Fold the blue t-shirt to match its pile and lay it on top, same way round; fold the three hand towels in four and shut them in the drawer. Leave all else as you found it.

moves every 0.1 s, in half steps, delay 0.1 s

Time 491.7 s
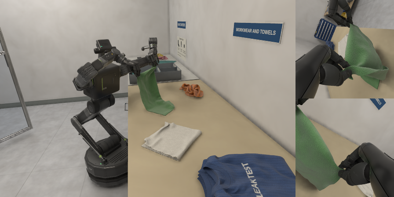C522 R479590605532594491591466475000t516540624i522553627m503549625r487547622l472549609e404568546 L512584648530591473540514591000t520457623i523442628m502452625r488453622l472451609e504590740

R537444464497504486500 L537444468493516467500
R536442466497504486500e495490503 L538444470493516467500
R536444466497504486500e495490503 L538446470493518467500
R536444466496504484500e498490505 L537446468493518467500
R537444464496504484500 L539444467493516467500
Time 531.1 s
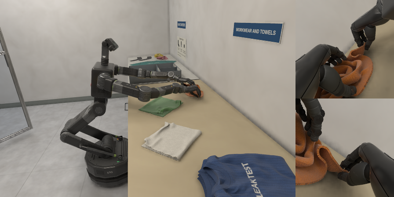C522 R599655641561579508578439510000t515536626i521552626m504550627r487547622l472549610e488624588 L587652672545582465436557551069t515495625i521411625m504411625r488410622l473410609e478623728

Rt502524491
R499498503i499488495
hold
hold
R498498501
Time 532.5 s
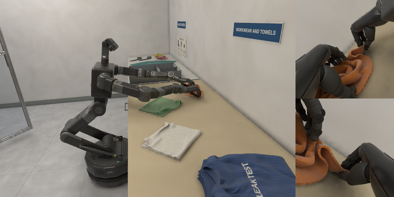C522 R600656642561579508578439510000t514536626i520552626m504550627r487547622l472549610e488625589 L587653672545582465436557551069t515495623i521411625m504411625r488410622l473410609e478624728

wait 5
R498496501 Lt501507499
hold
hold
Lt501507500
hold
hold
R483494502499500503500 L476502506
R470492503500498504500 L457502510t500507499e489500575
R462488502498498505500 L446502514e486490587
R465490503498498505500 L446502509t501507499e486480574
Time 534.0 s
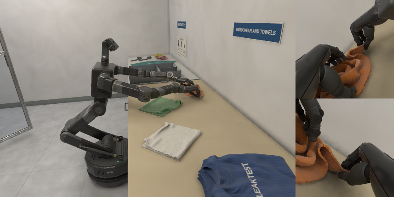C522 R596655642559580508579440510000t514536625i520552626m504550627r487547622l472549610e487624584 L583652674545582465436557551070t515496622i521411625m504411625r488410622l473410609e476622740

R465490503499498507500e497484479 L446504509e486476562
R465490503499498507500 L445504507498500501500e485482556
R465488503499498507500 L443504508t501506500e480502550
R464492506499496507500 L442506507
R467490502499496507500 L446506509
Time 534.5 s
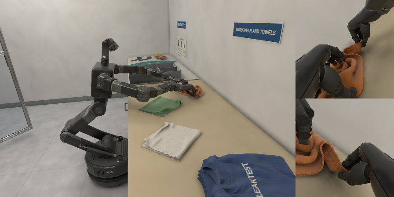C522 R588653642555583508582445512000t514536625i520552626m504550627r487547622l472549610e485621578 L571652676546582465436558551072t515498622i521411625m504411625r488410622l473410609e471620754

R465490503498496508500 L446506509
R465490503 L448504508
R464490506498498505500 L448504510
R465492510498498505500 L455504522501502502500
R505498504499500498500 L499496503500500500500
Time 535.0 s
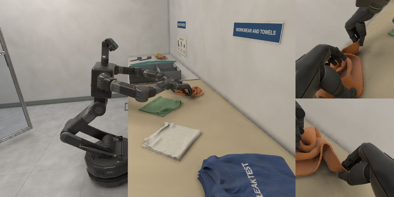C522 R579651643550586508585449515000t514536625i520552626m504550627r487547622l472549610e483619573 L561652677546582465436558551073t515499622i521411625m504411625r488410622l473410609e467626760

hold
hold
hold
hold
Lt500502500
L496500502t500499501i500503500m500503500r500502500l500502500
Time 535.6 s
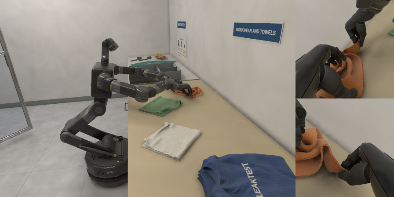C522 R580651643551586508584448515000t514536625i520552626m504550627r487547622l472549610e484620575 L561652677545582465436557551074t515500622i521411625m504411625r488410622l473410609e467626760

L496504500503502505500t500491502i500505500m500505500r500508500l500504500
L496506500508504511500t500487502m500505500r500504500l500503500
L497506499511506512500t500489501i500505500m500505500r500505500l499500499
R498498501 L497506499512506514500t500496500i500505500m500505500r500504500l499498499
L497504499512506514500t500501500i500501500m500501500r500505500l499498498e515460485
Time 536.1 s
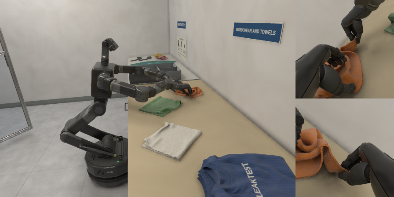C522 R581651643551586508584448515000t514536625i520552626m504550627r487547622l472549610e484620575 L560654677537588469433548557054t515487624i521418625m504418625r488417622l473418611e469618759

L496504500512506514500t500493500i500505500m500503500r500506500l499503498
L496506500512506514500t500499500i500501500m500501500r500501500l499498499
L495506498510506515500t500494500i500504500m500503500r500504500l500499499
L496502497512506514500t500503500i500499500m500501500r500498500l500499500
L496504497512506514500t500505500
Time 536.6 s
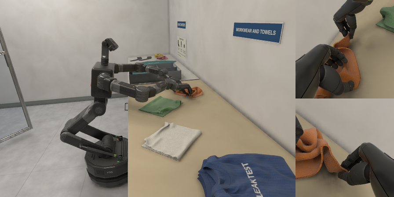C522 R580651643551586508584448515000t514536625i520552626m504550627r487547622l472549610e484620575 L559655677524594477431533564045t515482624i521422626m504421625r488423622l473417609e472613755

L496504497514506513500m500499500
L497506499514504513500t501506500e513484470
L497506499514504513500
L498506501514504513500t501505500
L499510498511504512500t501505501
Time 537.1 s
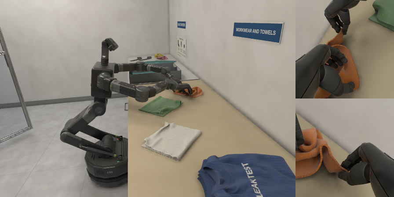C522 R580651643551586508584448515000t514536625i520552626m504550627r487547622l472549610e484619575 L559657677512599488431517571050t515485624i521420625m504420625r488420622l472417610e475609748

L499510498510504510500
L500512500509502509500
L498516501508502507500
hold
L497512504501500502500t501505500
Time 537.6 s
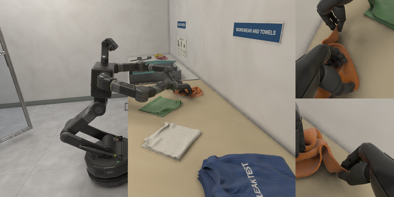C522 R580651643551586508584448515000t514536625i520552626m504550627r487547622l472549610e484619575 L559658676504600496432506573050t514486625i521420625m504420625r488420622l472417610e478608741

L497512504
L497512504500500500500
hold
hold
Lt501496500i500506500m500505500r500506500l500504500
Lt500490500i500511500m500511500r500511500l500510500
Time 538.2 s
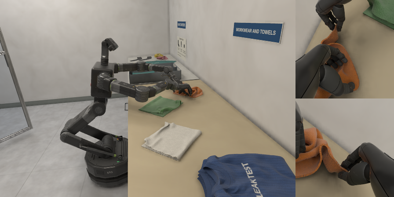C522 R580651643551586508584448515000t515536625i520552626m504550627r487547622l472549610e484620575 L559658676504600496432505573050t515486624i521420625m504420625r488420622l472417610e478608741

Lt500489500i500512500m500512500r500512500l500510500
Lt500489500i500513500m500512500r500513500l500510500
Lt501489500i500506500m500510500r500506500l500510500
Lt501490500i500506500m500505500r500505500l500505500
Lt501499500i500502500m500501500r500504500l500506500
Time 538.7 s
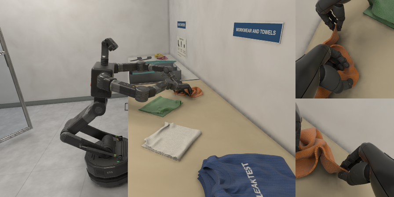C522 R580651643551586508584448515000t515536625i520552626m504550627r487547622l472549610e484620575 L559658677504600496432505573023t514474624i521436626m504436625r488436622l472433610e478608741

Lt502488496i500510497m500504498r500508500l500508500
Lt503475491i499517494m500509497l500508500
Lt504469488i499518493m500510497
hold
Lt503478491i499513495m501507498r500502500l500502500
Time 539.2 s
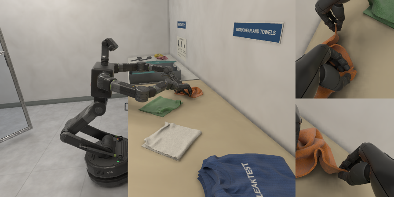C522 R580651643551586508584448515000t515536625i520552626m504550627r487547622l472549610e484620575 L559658676504600496432506573006t515464622i521445624m504441624r488444622l472442610e478608741

Lt502482493i499511496r500503499l500503500
Lt502487496i499509498m501506499r500503499
Lt501492498i500507499m500504500r500503500l501503499
Lt501495499i500506499r500503500
Lt501496499i500504499r500503500l500502500
Lt500497499m500503500r500503499l500502500
Lt500498500i500503500
Lt500499500i500502500m500502500
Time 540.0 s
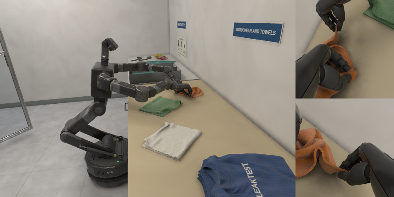C522 R580651643551586508584448515000t515536625i520552626m504550627r487547622l472549610e484619575 L559658676504600496432506573007t515467624i521446626m504443625r487449622l472448609e478608741

Lt500499500
hold
Lt500499500
hold
hold
Lt500500501
Li500501500
Lr500502500
Lm500502500l500501500
Lt500498499i500504499m500503500r500502500l500502500
Lt501491498i499507498m500505499
Lt502483495i499511496m500507498
Lt502478492i499513495m501508497r500502500
Lt502477492i499513495m501508497l500501500
Lm501508497
Li498513495r501502499
Lt502477491i499514494m500509496
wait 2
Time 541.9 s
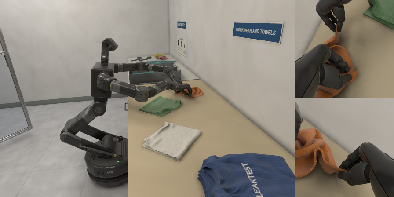C522 R580651643551586508584448515000t515536625i520552626m504550627r487547622l472549610e484620575 L559658676504600496432506573004t516466625i523448626m503445625r487452622l472451609e478608741

Lm501509497
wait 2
R496490502 L495496507
R492482502501500502500 L492478514497500499500
R490474503 L491460516495498496500
R489470504499498503500 L492448518495498496500
R486464508499496503500 L488442525494500494500
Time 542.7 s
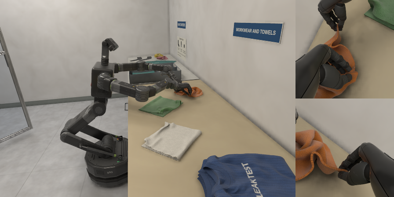C522 R579648643550586509585449514000t515536625i520552626m504550627r487547622l472549610e484617574 L558653678506600494432508573004t516466625i523448626m503445626r487452622l472451609e476605746

R483458511500494500500 L483442535492500493500e483480548
R482452517501494497500 L480440543489500492500e479480557
R480448518501494497500e503474496 L481438545489500492500
R482448517499494498500e504470498 L480440543491500491500
R481448515500492500500 L479440541491500491500
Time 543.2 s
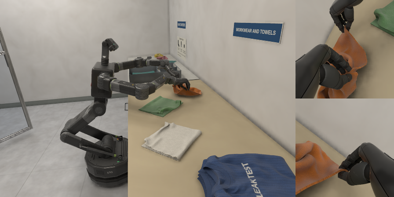C522 R576637647550586511584449518000t515536625i520552626m504550627r487547622l472549610e484611572 L555638687512598487433518572004t516466624i523448626m503445626r487452622l472451609e470600760

R480450518502492499500 L480442543491500491500
R482448517501494497500 L482438542491500491500t501477491
R482450517501494497500 L480440543491500491500
R481450515501492497500 L480442543491500491500
R487464509 L485460531493500495500
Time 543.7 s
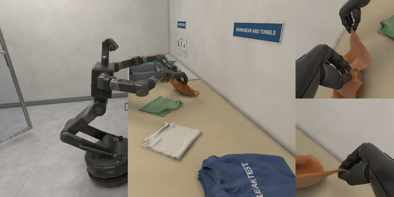C522 R571625651551585515582447523000t515537625i520552626m504550627r487547622l472549610e484606571 L550623698520596479435529570004t516465624i523448626m503445627r488452622l472451609e463598771

L492482511
R498496501
hold
hold
hold
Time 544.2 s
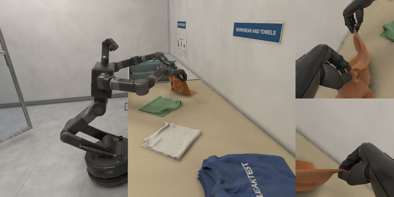C522 R570622652551585516581447524000t515537625i520552626m504550627r487547622l472549610e484606571 L549620700521595477435531569004t516465624i523448626m503445627r488452622l472451609e462598772

R497498499
L497496499
R498500496
hold
hold
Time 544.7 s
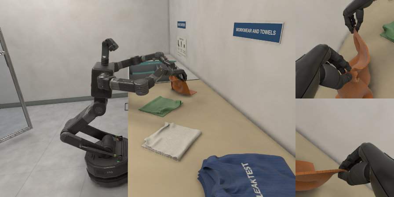C522 R570622652551585516581447524000t515537625i520552626m504550627r487547622l472549610e484606571 L549620700521595477435531569004t516465624i523448626m503445627r488452622l472451609e462598772

hold
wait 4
R482470510498498501500e502478504 L489472513499500498500
R468444520499496503500e503464505 L479448528498500496500
R458426528e503458510 L470430537495500496500e475476525
R458430528499496503500 L467436536496500497500e476476522
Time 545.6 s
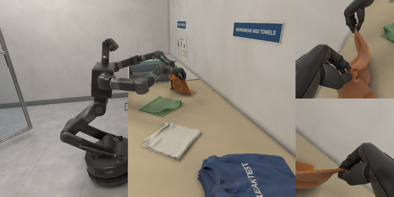C522 R566615654550585516581448526000t515537625i520552626m504550627r487547622l472549610e484600572 L547613703523594476436533569003t516465624i523448626m503445627r488452622l472451609e459596776

R460430527499496503500 L471434534495500496500
R461432524499496503500 L473438533
R461432524499498503500 L474436535496502497500
R461430524499496503500 L474434535496502497500
R459432525497496504500 L474436535496500497500
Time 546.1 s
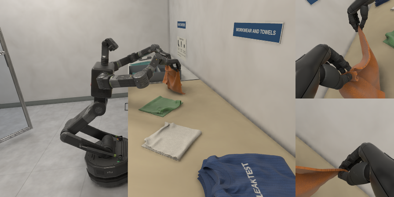C522 R556598661547586517582450528000t515537625i520552626m504550627r487547622l472549610e484591575 L540597712525593473437537568003t516465624i523447626m503445627r488453622l472451609e452591781

R461432524497496504500 L473436533498500496500
R461430524499496503500e499454523 L471434534497500495500e480480513
R461430524499496503500 L471436534495500496500e477476512
R461430524 L473434533e482476508
R458430523499496503500 L470434528496500497500
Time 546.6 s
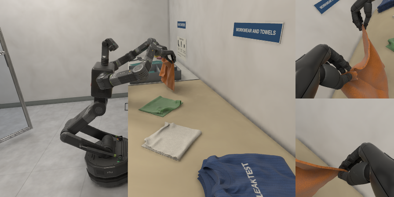C522 R547581667545588517582452532000t515537625i520552626m504550627r487547622l472549610e483579581 L534581721528591470438542567003t516465624i523447626m503445627r488453622l472451609e447586784

R449444512 L458446519
R438446500499498503500 L448448508500500500500
R431454495499500503500 L439454497503500501500
R429454491499500503500 L436452496
R430454493499498503500 L438454495
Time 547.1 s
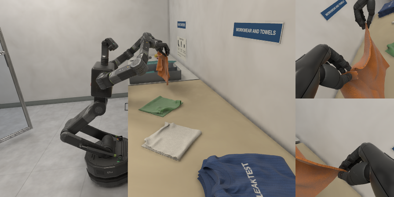C522 R532567669542589517582454533000t515537625i520552626m504550627r487547622l472549610e481571582 L522568725529591469438542566003t516465624i523447626m503445627r488453622l472451609e441582787

R431454495497498504500 L439456497501500502500
R432456496498498505500 L439456497
R429454496e480462504 L439454497501500502500e475476505
R431454495499500503500e477462504 L439452497501500502500
R430454493497500504500e475460505 L439452497503500501500
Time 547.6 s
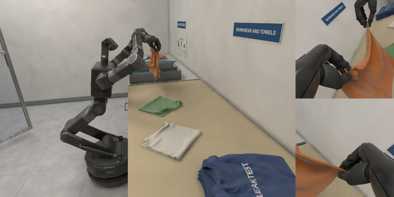C522 R515556668540590517583457535000t515537625i520552626m504550627r487547622l472549610e476562582 L507557725528591470437541566003t516465624i523447626m503445627r488453622l472451609e435577789

R431454495 L438454495503500501500
R431454495499498503500 L439454497
R431454495499498503500 L439456497501500502500
R430454493498498505500 L439454497501500502500
R430454493 L439454497
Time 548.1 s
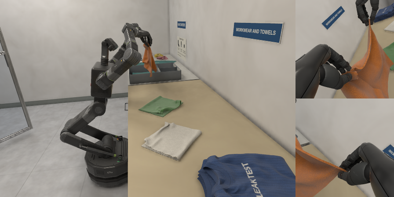C522 R498545667537591516584459536000t515537625i520552626m504550627r487547622l472549610e470553585 L491546724527592471437540567003t516465624i523447626m503445627r488453622l472451609e431572789

R433454494499500503500 L439454497503500501500
R431454495499498503500 L438454495e480470493
R435458494497498504500 L443456495501500502500
R458472494 L462472498
R482488496 L485488497
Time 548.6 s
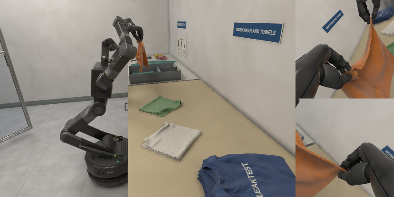C522 R481535666534593515585462538000t515537625i520552626m504550627r487547622l472549610e463545588 L477535724526592472436539567003t516465624i523447626m503445627r488453622l472451609e427566788

hold
hold
hold
L496496497
hold
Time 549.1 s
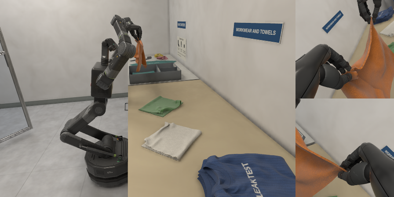C522 R480534666534593515585463538000t515537625i520552626m504550627r487547622l472549610e463545588 L476535724526592472436538567003t516465624i523447626m503445627r488453622l472451609e427566787

R497498495
hold
L498498496
hold
hold
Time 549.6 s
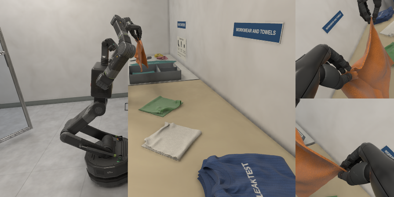C522 R480534666534593515585463538000t515537625i520552626m504550627r487547622l472549610e463545588 L476535724526592472436538567003t516465624i523447626m503445627r488453622l472451609e427566787

hold
hold
B498504496
B493513488
B486527477
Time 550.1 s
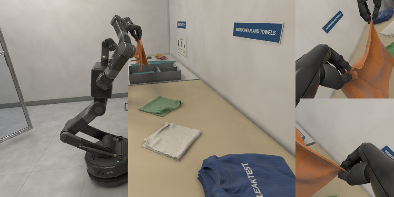C522 R480534665534593515585463537000t515537625i520552626m504550627r487547622l472549610e461545589 L476535724526592472437538567003t516465624i523447626m503445627r488453622l472451609e427566789

B480539467
B475549458
B472555453
B472558451
B473555454
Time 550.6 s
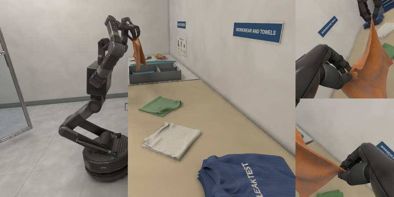C522 R465534675536593510589462526000t515537625i520552626m504550627r487547622l472549610e435545603 L469535734522592469446539575003t517465624i523447626m503445626r488453622l472451609e430566805

B476548459
B481538467
B487525477
B494511490
hold
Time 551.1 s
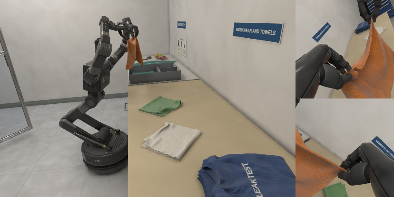C522 R454534686537593505591462515000t515537625i520552626m504551627r487547622l472549610e418545614 L465535744518592466455539581003t517465624i523447626m503446626r488453622l472451609e435565816

hold
hold
R498498508500500500500
hold
hold
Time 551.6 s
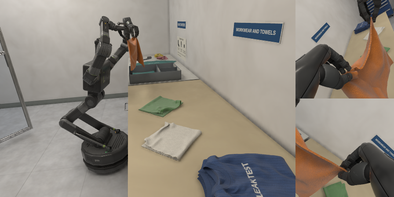C522 R455534685537593506592463515000t515537625i520552626m504551627r487547622l472549610e419545614 L466535742518592466455538581003t517465624i523447626m503446626r488453622l472451609e434566816

hold
hold
hold
R497498499
hold
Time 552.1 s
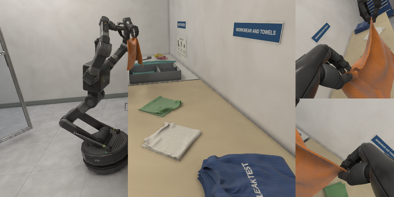C522 R455534685537593506592463515000t515537625i520552626m504551627r487547622l472549610e419545614 L466535742518592466455538581003t517465624i523447626m503446626r488453622l472451609e435566816

hold
hold
R496498497
hold
hold
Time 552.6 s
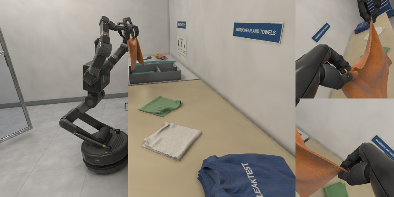C522 R455534685537593506592463515000t515537625i520552626m504551627r487547622l472549610e419545614 L466535743518592466455538581003t517465624i523447626m503446626r488453622l472451609e434566816

hold
hold
hold
hold
hold
